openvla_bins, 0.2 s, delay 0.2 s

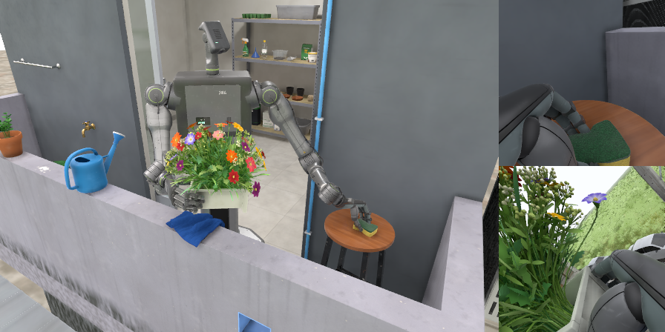R -166 92 1210, 99 15 -7, -13 42 -90, 89, tips 18 -5 148, 25 107 151, 5 98 150, -15 103 145, -33 106 130. L 536 273 1571, 40 91 14, -75 41 -52, 39, tips 19 -23 149, 25 -80 150, 5 -79 150, -15 -78 145, -33 -74 130. Camera 1665, 0 -90 -44

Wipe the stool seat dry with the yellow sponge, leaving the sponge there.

128 128 128 128 128 128 166 128 128 128 128 128 128 128 128 128 128 132 128 128 128 128 113 129 129 128 128 128 53 128 128 128 128 128 128 128 128 128 128 128 128 128 128 128
